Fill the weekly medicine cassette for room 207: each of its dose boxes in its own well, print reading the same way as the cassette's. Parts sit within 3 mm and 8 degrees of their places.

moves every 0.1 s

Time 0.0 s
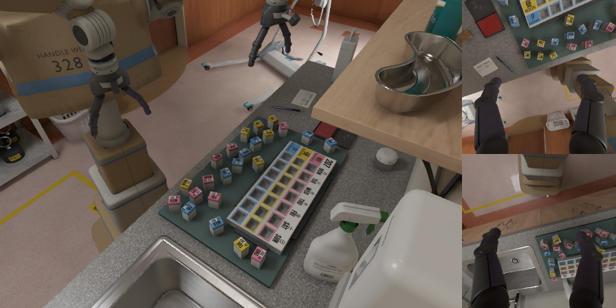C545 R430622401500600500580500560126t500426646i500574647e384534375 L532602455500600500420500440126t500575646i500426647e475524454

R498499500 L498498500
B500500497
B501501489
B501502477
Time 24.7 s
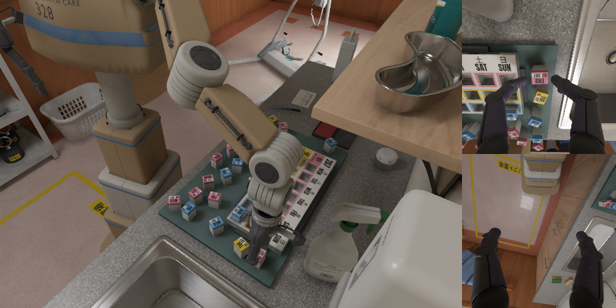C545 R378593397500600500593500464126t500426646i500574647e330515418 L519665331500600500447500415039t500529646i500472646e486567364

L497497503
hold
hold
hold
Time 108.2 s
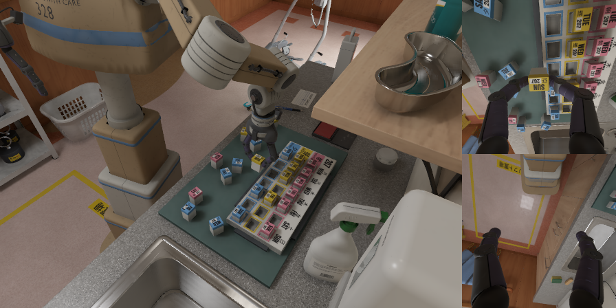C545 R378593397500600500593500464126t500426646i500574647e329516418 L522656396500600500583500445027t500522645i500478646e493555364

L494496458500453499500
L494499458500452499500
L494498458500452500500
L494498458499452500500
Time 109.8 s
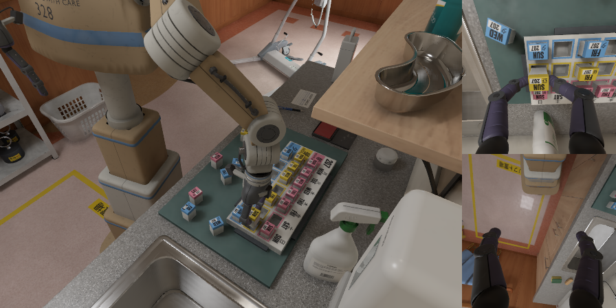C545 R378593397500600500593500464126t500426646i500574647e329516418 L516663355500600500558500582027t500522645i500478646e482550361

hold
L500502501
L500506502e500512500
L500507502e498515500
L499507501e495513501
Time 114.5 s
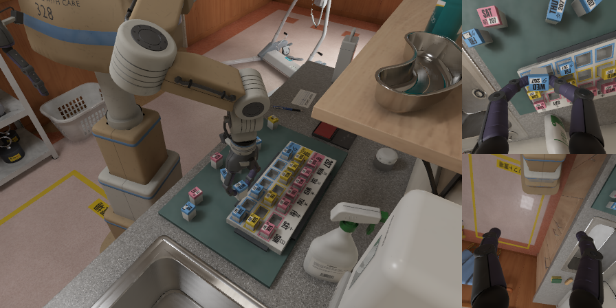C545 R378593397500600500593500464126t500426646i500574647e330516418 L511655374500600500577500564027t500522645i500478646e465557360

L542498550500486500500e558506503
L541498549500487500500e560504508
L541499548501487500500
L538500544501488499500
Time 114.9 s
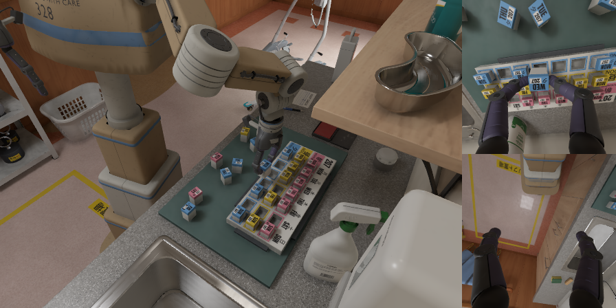C545 R378593398500600500593500464126t500426646i500574647e329516418 L528655393500600501564500577027t500522645i500478646e490560363

L527507532500491499500
L517514521500494500500
L508516510500497500500
L502513504
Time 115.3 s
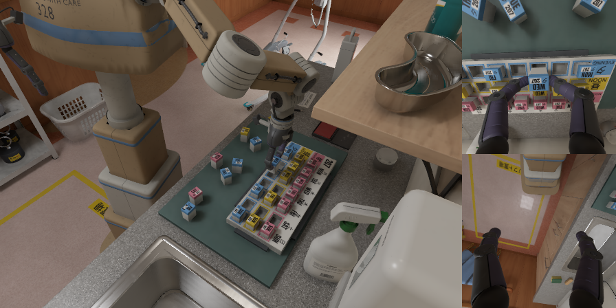C545 R378593398500600500593500464126t500426646i500574647e329516418 L535661400500600500557500582027t500522645i500478646e502565369

hold
L499501502
hold
hold
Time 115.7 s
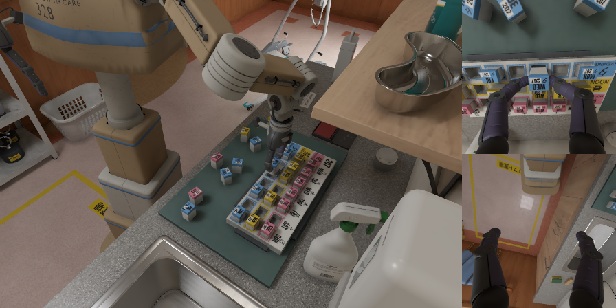C545 R378593398500600500593500464126t500426646i500574647e329516418 L535663401500600501557500582027t500522645i500478646e502566370

L500502501
L500506501
L500508501
L499508502
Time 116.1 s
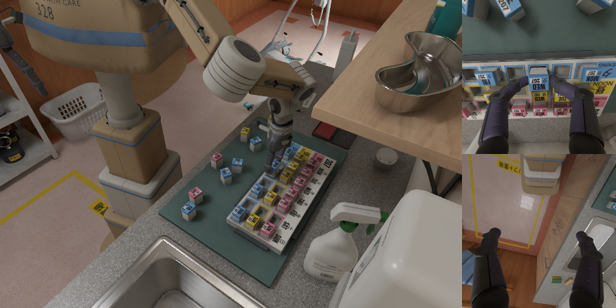C545 R378593397500600500593500464126t500426646i500574647e329516418 L535666400500600501557500582027t500522645i500478646e502567370

L499510502
L499512501
L500508502
hold
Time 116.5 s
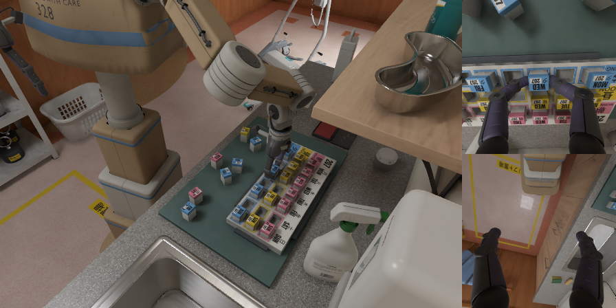C545 R378593397500600500593500464126t500426646i500574647e329516418 L535670401500600501557500582027t500522645i500478646e502570371

hold
hold
L499498501t500496499i500506498
L499498500t500500499i500501500
Lt500502500i500498500
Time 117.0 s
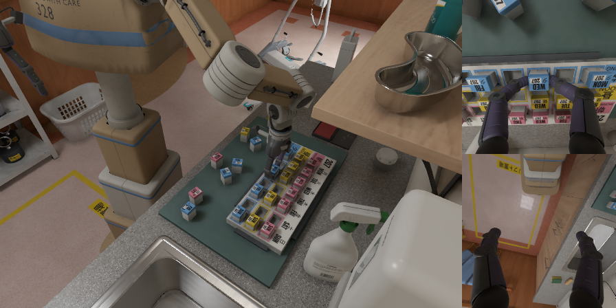C545 R378593397500600500593500464126t500426646i500574647e329516418 L535670400500600501557500582029t500523645i500478647e502570371

L499497501t500503500i500496500
L498491501i500497500
L498484501t500502500
L498481501i500499500
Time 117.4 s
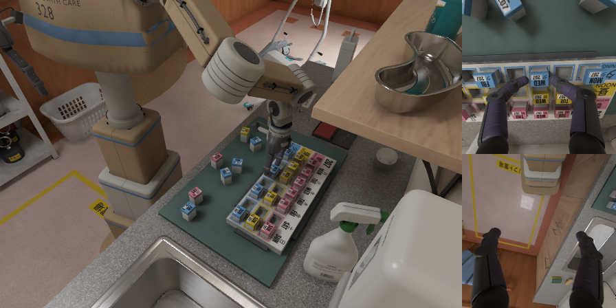C545 R378593397500600500593500464126t500426646i500574647e329516418 L535666400500600501557499582034t500526645i500475647e502568370

L497483502500499500500i500499500
L490488504501496499500t500501500
L480494507502491499500
L465498512504484498500
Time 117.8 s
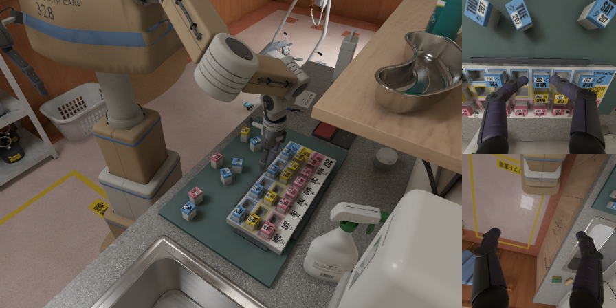C545 R378593398500600500593500464126t500426646i500574647e329516418 L529663402501600503550497587036t500527645i500474647e498565368

L451499515506478497500
L448499516507477497500
L454500515507479498500
L469501511505486499500
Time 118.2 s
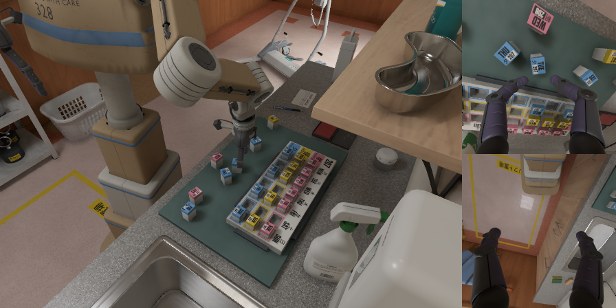C545 R378593397500600500593500464126t500426646i500574647e329516418 L510663408503599512521487597036t500527645i500474647e482565363

L483502507503492500500
hold
L498499502500499500500
hold
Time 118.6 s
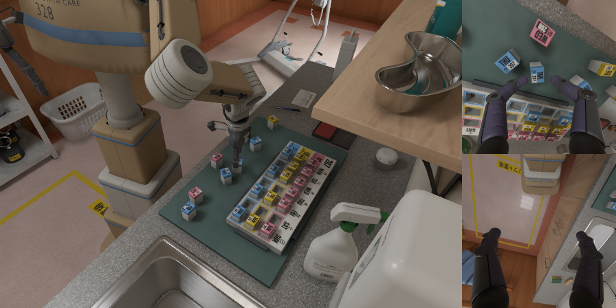C545 R378593398500600500593500464126t500426646i500574647e330516418 L507664409502599514517486598036t500527645i500474647e478566362

hold
L499509501t500496501i500505500e494511503
L499519501500499500500e489522506
L500519502t500496500i500505500e488523506
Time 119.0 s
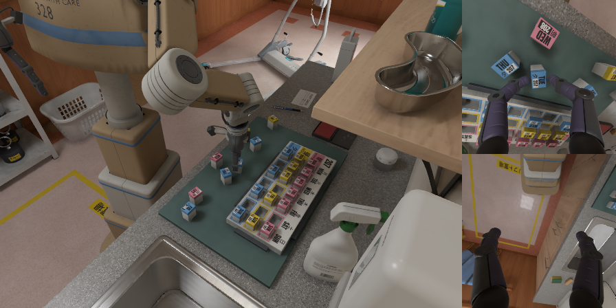C545 R378593398500600500593500464126t500426646i500574647e330515418 L507669409502599514516486598029t500524646i500478647e476570364

L500511501t500494500i500505500e491516505
L499504501i500505500e494508503
L499499502t500495500i500505500
L501492502500503500500t500498499i500503499
